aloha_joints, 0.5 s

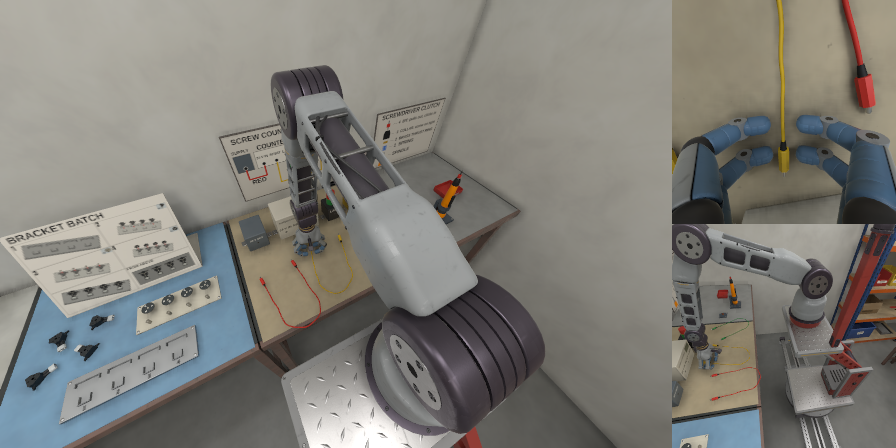R joints -1 67 101 0 12 -77, 707 9 -1, -1 0 -100, 21 98 0, 25, tips 18 -20 131, 18 20 131, -18 20 131, -18 -20 131. Torso joints 555. Base. Head -27 49. Camera 188 155 772, 59 -30 -75, -45 -89 0
[-0.018, 1.174, 1.764, -0.001, 0.212, -1.338, 0.19, 0.018, -0.020, 0.131, 0.018, 0.020, 0.131, -0.018, 0.020, 0.131, -0.018, -0.020, 0.131, 0.555, 0.000, 0.000, 0.000, -0.469, 0.852]

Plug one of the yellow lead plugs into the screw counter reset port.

[-0.018, 1.178, 1.762, -0.001, 0.211, -1.338, 0.16, 0.018, -0.016, 0.131, 0.018, 0.017, 0.131, -0.018, 0.017, 0.131, -0.018, -0.017, 0.131, 0.555, 0.000, 0.000, 0.000, -0.468, 0.852]
